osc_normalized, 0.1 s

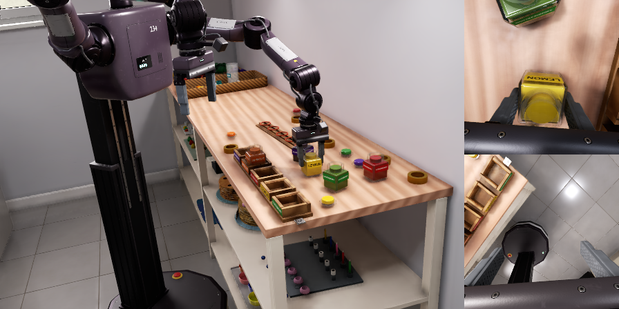R 464 -218 360, 0 0 -100, 0 -100 0, 110. L 586 202 49, 0 0 -100, -73 -68 0, 59. Base. Camera 1102 -1098 639, -50 79 -36, 86 50 -10

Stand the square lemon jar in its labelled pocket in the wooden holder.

[0.000, 0.000, 0.000, 0.000, 0.000, 0.000, -1.00, -0.013, -0.056, 0.081, 0.000, 0.000, 0.000, 0.11, 0.000, 0.000, 0.000]
